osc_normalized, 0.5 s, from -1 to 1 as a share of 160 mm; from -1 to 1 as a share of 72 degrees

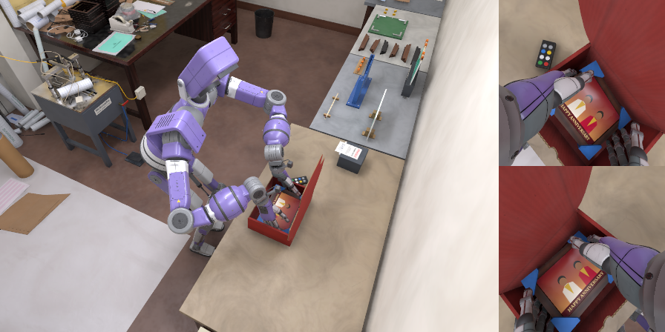R 483 -230 76, 31 68 -66, 19 -73 -66, 42, tips 69 87 87, 33 141 99, 6 149 108, -22 142 100. L 493 -179 76, 4 -75 -66, -45 -60 66, 43, tips 69 -87 86, 33 -141 99, 5 -150 105, -23 -142 101. Base. Camera 540 -988 1269, -15 62 -77, 97 24 1

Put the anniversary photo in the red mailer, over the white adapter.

[0.003, -0.005, 0.111, 0.000, 0.000, 0.000, 0.15, 0.000, 0.000, 0.000, 0.004, -0.015, 0.013, 0.000, -0.011, 0.014, 0.004, -0.007, 0.009, 0.000, -0.002, 0.114, 0.000, 0.000, 0.000, 0.13, -0.010, -0.003, -0.001, -0.001, 0.005, 0.008, 0.005, 0.020, 0.027, 0.006, 0.003, 0.006, 0.000, 0.000, 0.000]
